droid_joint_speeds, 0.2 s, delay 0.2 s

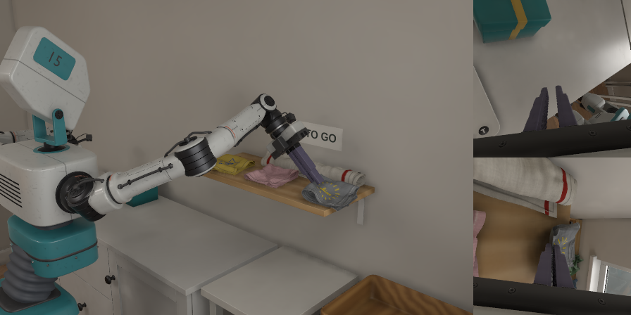R joints 129 50 -117 65 -112 98 3, 552 -595 379, 17 -64 -75, -6 -76 64, 3. L joints 99 91 -100 96 -55 82 -7, 388 395 155, 8 -58 -81, -18 -81 56, 16. Torso joints 306. Base. Camera -529 -1360 839, 68 68 -29, 71 -71 -1

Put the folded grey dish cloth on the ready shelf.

[-0.04, -0.08, 0.08, 0.14, 0.10, 0.13, 0.23, 0.97, 0.00, 0.00, 0.00, 0.00, 0.00, 0.00, 0.00, 0.88, 0.000, 0.000, 0.000, 0.00]
